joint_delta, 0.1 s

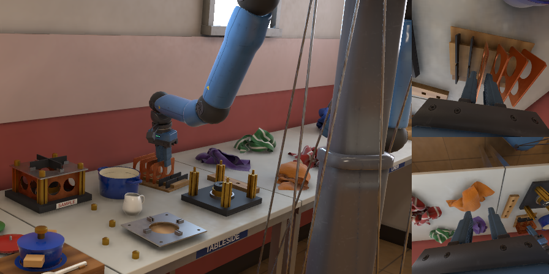R joints 12 -9 130 21 -104 -46, 417 -211 229, 32 28 -91, -67 74 0, 34. L joints 18 21 68 9 -85 -66, 564 334 78, 12 -13 -98, 74 68 0, 18. Torso joints 781. Base. Camera -1261 707 613, 94 -27 -23, -26 -96 7

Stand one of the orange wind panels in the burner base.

L499502497499500501482 B500500500
